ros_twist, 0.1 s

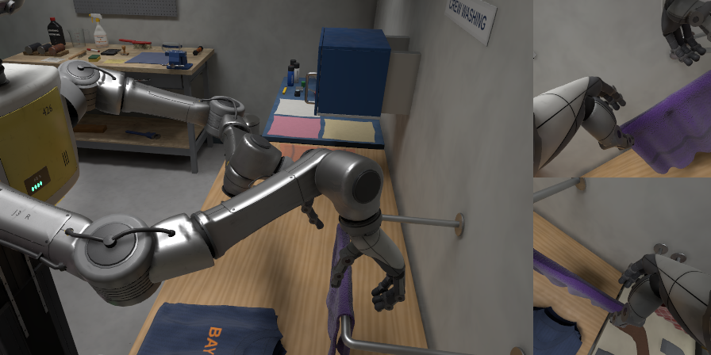R 812 -164 1209, -31 0 -95, 95 1 -31, 61, tips 12 12 134, 25 90 136, 7 89 135, -12 90 131. L 771 36 1206, 44 1 -90, -90 -1 -44, 61, tips 12 -12 134, 25 -89 135, 7 -90 135, -11 -90 132. Base. Camera 730 -718 1749, -13 85 -51, 99 15 1

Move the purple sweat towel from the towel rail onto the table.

right_twist: {linear: {x: -0.002, y: -0.005, z: -0.010}, angular: {x: 0.00, y: 0.00, z: 0.00}}
right_gripper: {position: 0.059}
right_thumb: {thumb_x: -0.004, thumb_y: 0.033, thumb_z: 0.000}
right_index: {index_x: 0.000, index_y: 0.000, index_z: 0.000}
right_middle: {middle_x: 0.000, middle_y: -0.021, middle_z: 0.000}
right_ring: {ring_x: 0.000, ring_y: -0.018, ring_z: 0.000}
left_twist: {linear: {x: 0.011, y: -0.005, z: -0.015}, angular: {x: 0.00, y: 0.00, z: 0.00}}
left_gripper: {position: 0.058}
left_thumb: {thumb_x: 0.002, thumb_y: -0.027, thumb_z: 0.008}
left_index: {index_x: 0.000, index_y: 0.018, index_z: 0.000}
left_middle: {middle_x: 0.000, middle_y: 0.022, middle_z: 0.000}
left_ring: {ring_x: 0.000, ring_y: 0.017, ring_z: 0.000}
cmd_vel: {linear: {x: 0.000, y: 0.000}, angular: {z: 0.00}}
